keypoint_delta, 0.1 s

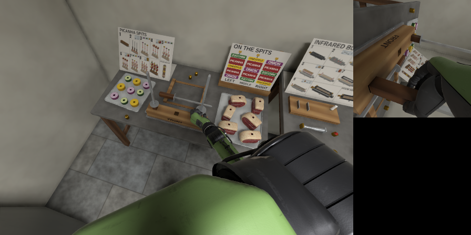R 131 734 451, 29 42 86, -95 1 31, 20, tips 16 28 124, 24 63 125, 5 63 125, -10 43 56. Base. Camera 895, 0 87 50, 100 0 0

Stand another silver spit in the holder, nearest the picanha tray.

R499505500486501505515501496t502529489i497485495m501486494r500500500 B500500500
